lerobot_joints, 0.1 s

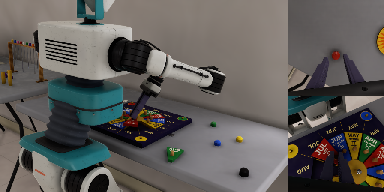R joints 69 32 -82 107 -78 84 -70, 290 -36 66, -46 26 -85, 59 81 -7, 12. L joints 93 54 -113 51 105 -75 -54, 537 523 51, 0 0 -100, -76 -65 0, 42. Torso joints 297. Base. Camera -773 -906 573, 76 58 -29, 62 -79 4
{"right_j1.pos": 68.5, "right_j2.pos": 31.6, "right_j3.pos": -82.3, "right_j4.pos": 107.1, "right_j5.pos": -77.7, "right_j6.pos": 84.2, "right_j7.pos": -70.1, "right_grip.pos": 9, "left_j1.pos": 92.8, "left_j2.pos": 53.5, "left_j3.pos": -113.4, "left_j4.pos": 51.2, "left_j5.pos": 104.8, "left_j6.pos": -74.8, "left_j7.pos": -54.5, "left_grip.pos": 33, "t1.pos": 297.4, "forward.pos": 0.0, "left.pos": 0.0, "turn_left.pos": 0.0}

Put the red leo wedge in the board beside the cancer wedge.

{"right_j1.pos": 68.0, "right_j2.pos": 31.5, "right_j3.pos": -82.6, "right_j4.pos": 106.8, "right_j5.pos": -78.2, "right_j6.pos": 83.9, "right_j7.pos": -70.5, "right_grip.pos": 0, "left_j1.pos": 92.8, "left_j2.pos": 53.5, "left_j3.pos": -113.4, "left_j4.pos": 51.2, "left_j5.pos": 104.8, "left_j6.pos": -74.8, "left_j7.pos": -54.5, "left_grip.pos": 33, "t1.pos": 297.4, "forward.pos": -0.1, "left.pos": 0.0, "turn_left.pos": 0.0}
